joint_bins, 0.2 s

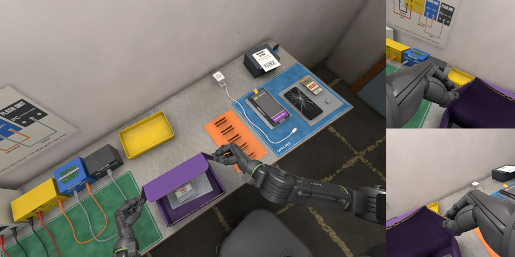R joints -6 19 -32 127 -28 -57 113, 472 -78 179, 63 60 -48, 69 -72 0, 0, tips 13 30 104, 18 41 105, 3 43 104, -11 42 103, -23 40 92. L joints 31 63 -59 108 7 -14 128, 537 190 178, 29 -83 -48, -94 -34 0, 0, tips 13 -30 105, 18 -41 105, 4 -43 105, -11 -41 103, -23 -40 92. Torso joints 832. Base. Camera 341 44 808, 37 -20 -91, -67 -73 -11

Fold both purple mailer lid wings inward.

129 120 128 123 118 126 131 0 128 128 128 128 129 129 128 128 128 128 128 128 128 128 128 114 121 144 131 116 117 134 0 128 128 128 128 128 128 128 128 128 128 128 128 128 128 128 128 128 128 128
